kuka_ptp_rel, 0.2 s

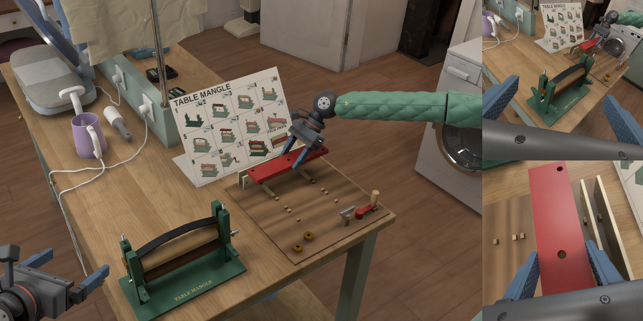R joints 94 52 -102 87 -52 59 -65, 875 -260 108, 3 64 -77, 100 -5 0, 58. L joints -45 83 62 119 -47 49 -41, 630 470 364, 53 -76 -37, -82 -58 0, 110. Torso joints 684. Base. Camera 1 536 1032, 64 -45 -62, -58 -81 -1

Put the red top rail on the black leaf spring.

R: PTP_REL {A1 1.13, A2 0.12, A3 0.60, A4 0.44, A5 0.06, A6 0.99, A7 1.17}
R: GRIP(47.6)
